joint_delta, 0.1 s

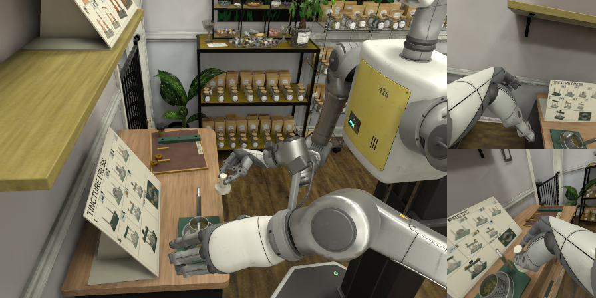R joints 0 14 -53 127 -51 -96 128, 470 -125 937, 74 27 -62, 34 -94 0, 7, tips 16 34 134, 17 66 135, 7 49 67, -11 47 60. L joints 14 89 -10 135 66 -44 88, 563 312 1163, 16 -65 -74, -97 -24 0, 104, tips 9 10 133, 25 -112 135, 6 -113 135, -11 -113 131. Torso joints 774. Base. Camera 611 691 1600, -14 -82 -56, -99 15 2

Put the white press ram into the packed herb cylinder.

R541452488436502500503493t502520493i503481493m500500500r500499500 L501499499500499500500500t500500500m500500500
